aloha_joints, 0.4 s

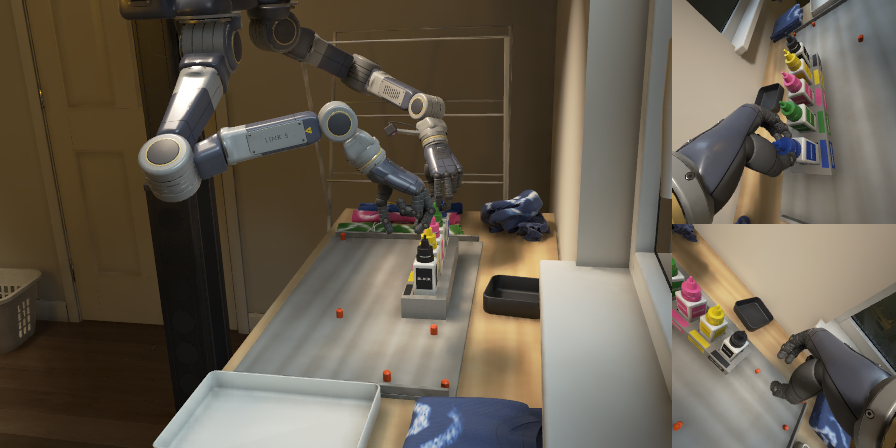R joints 85 53 -91 106 52 -62 4, 464 -298 226, 0 0 -100, 97 26 0, 37, tips 15 21 124, 24 72 125, 6 73 125, -10 40 66, -21 39 59. L joints 45 62 -100 83 80 -44 -30, 491 87 151, 0 1 -100, -43 91 1, 21, tips 16 -29 124, 23 -64 125, 5 -66 125, -10 -41 58, -21 -40 53. Torso joints 735. Base. Camera 652 -1601 674, -22 92 -32, 97 22 -5
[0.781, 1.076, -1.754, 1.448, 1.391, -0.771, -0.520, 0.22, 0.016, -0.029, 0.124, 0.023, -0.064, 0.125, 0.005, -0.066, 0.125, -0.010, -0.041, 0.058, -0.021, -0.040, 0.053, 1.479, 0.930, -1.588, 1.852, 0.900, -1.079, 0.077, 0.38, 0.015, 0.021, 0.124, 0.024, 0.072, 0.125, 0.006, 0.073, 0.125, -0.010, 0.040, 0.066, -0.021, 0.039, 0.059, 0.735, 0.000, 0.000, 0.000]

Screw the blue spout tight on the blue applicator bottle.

[0.532, 1.104, -1.580, 1.060, 1.814, -1.223, -1.488, 0.07, 0.018, -0.056, 0.114, 0.021, -0.050, 0.120, 0.005, -0.052, 0.119, -0.010, -0.041, 0.057, -0.021, -0.041, 0.052, 1.479, 0.932, -1.585, 1.852, 0.903, -1.081, 0.077, 0.38, 0.015, 0.021, 0.124, 0.024, 0.072, 0.125, 0.006, 0.074, 0.125, -0.010, 0.040, 0.066, -0.021, 0.039, 0.060, 0.734, 0.000, 0.000, 0.000]
